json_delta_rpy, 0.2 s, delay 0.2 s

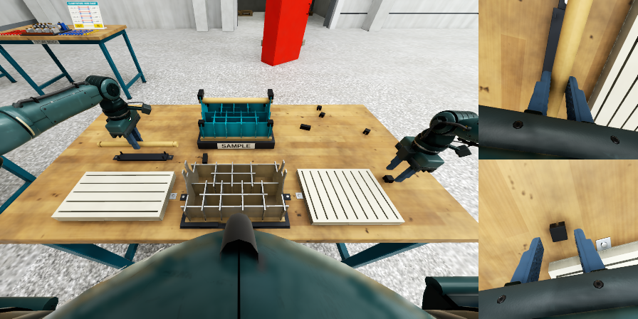R 459 -547 47, 0 0 -100, -100 7 0, 42. L 566 378 89, 1 0 -100, -100 0 -1, 21. Base. Head 0 48. Camera 108 0 507, 67 0 -74, 0 -100 0

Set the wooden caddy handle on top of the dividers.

{"left": {"position": {"x": -18.8, "y": -38.6, "z": 20.5}, "grip": 0.00}}
